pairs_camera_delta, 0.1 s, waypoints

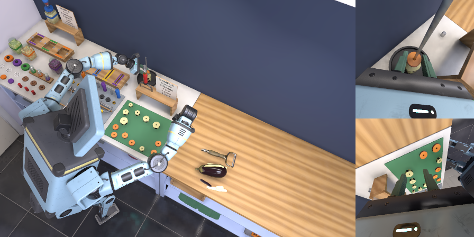R -26 55 1609, -42 41 81, -52 62 -58, 44. L -220 -331 1907, 74 29 61, 6 87 -49, 36. Base. Camera 1612, 5 -49 -87

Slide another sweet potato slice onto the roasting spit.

R: position x=+0 y=-1 z=+0 rotation rx=-0.1 ry=-0.1 rz=-0.1 | L: position x=-4 y=+20 z=+37 rotation rx=+0.2 ry=-1.1 rz=+0.6 grip=-5 | base forward=+0 left=+0 turn_left=+0.0
